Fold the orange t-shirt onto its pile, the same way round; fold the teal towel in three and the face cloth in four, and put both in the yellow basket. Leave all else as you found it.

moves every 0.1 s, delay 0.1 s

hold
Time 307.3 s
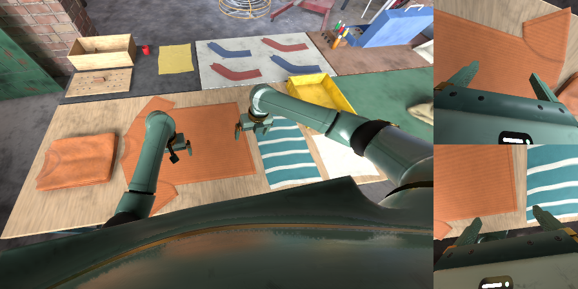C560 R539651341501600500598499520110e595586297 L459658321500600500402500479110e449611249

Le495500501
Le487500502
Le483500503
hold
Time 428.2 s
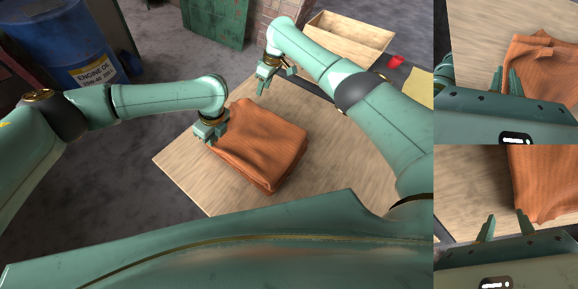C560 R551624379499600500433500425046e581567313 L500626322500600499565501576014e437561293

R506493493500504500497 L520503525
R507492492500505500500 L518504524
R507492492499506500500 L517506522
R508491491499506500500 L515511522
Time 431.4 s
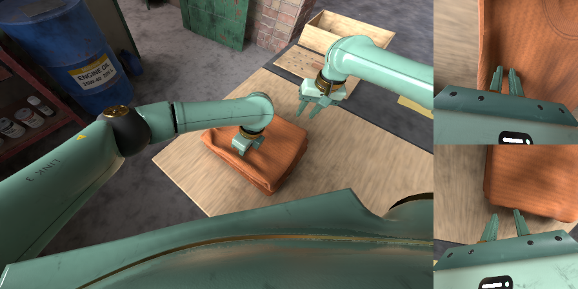C560 R581617339500600500403500526033e627556283 L525636314500600500565500576014e458567290

R509500483499511500500 L487502483
R509499483499511500500 L486501483
R509499483499511500500 L486500484
R508500484500510500500 L487500486
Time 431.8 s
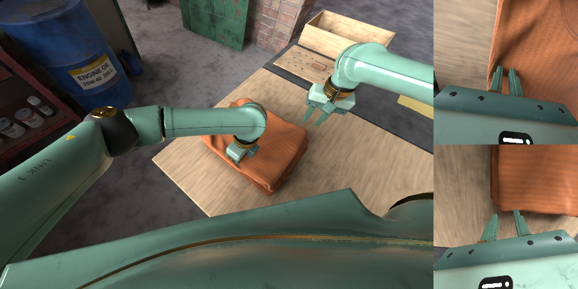C560 R584617332500600500409500541033e631552277 L520637307500600500565500576014e450568291

R508500485500509500497 L489498488
R507500486500508500500 L490494490
R506499488500508500500 L491488492
R505499490500507500500 L492481495
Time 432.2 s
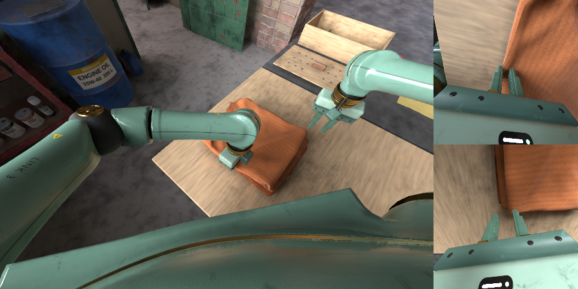C560 R588617326500600500415500552030e634547272 L516635302500600500565500576014e445567292

R505499491499505500500 L494477497
R504500493499504500500 L495478499
R502500495500503500500 L497483500
L498490500
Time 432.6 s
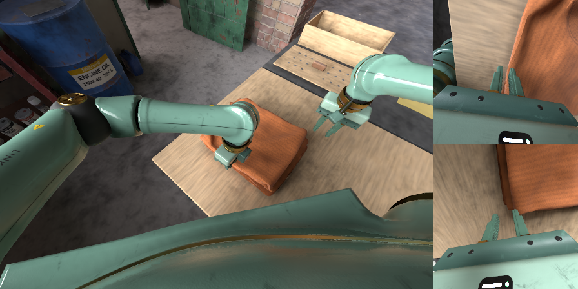C560 R589617323500600500419500559030e635545270 L513626301500600500565500576014e442561294

hold
hold
hold
R494500498500502500500 L496500500500499500500
R487500496500504500500 L492499499500496500503
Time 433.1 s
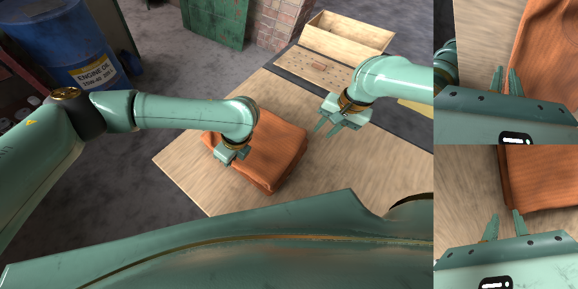C560 R589617323500600500420500559030e635545270 L513625301500600500565500576014e442560294

R477501493500506500500 L485499499500493500500
R469502490500508500500 L479499499500491500505
R463503488500510500500 L475500497500489500500
R460503486500511500500 L473499495500487500503
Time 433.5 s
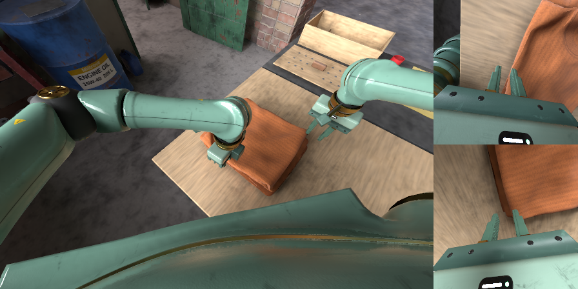C560 R579618320500600500426500567030e632550274 L506625301500600500556500583020e434559294

R459503484499512500500 L472499493500486500500
R460504483499512500497 L472499491500486500503
R461504481500512500500 L472500489499487501500
R462504479500512500500 L473500487499487501500
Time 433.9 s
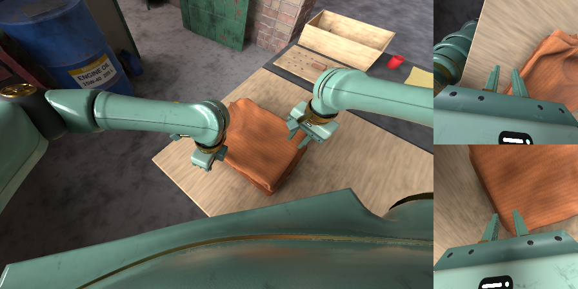C560 R562620313500600500438500579027e626559282 L495624298501600501539499592026e422557292

R464504477500511500500 L475500484499486500500
R465504476500511500500 L476500481500486500500
R465505475500511500500 L476500479500487500500
R465505474499510500500 L476501477500487501503
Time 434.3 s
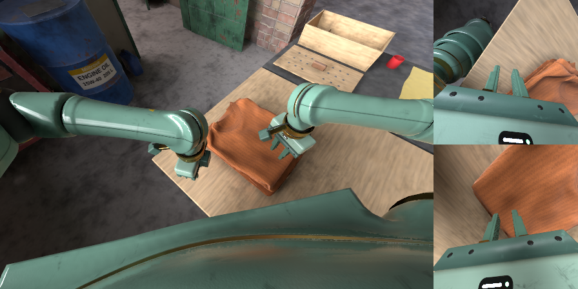C560 R547622304500600500452500588027e617568290 L484624291501600500520499598026e412555288

R465505473499510500500 L475502476499486501500
R466505473500510500500 L474501474499486500500
R467506472500510500500 L473502472500487500500
R468505471500510500500 L474502471500487500500
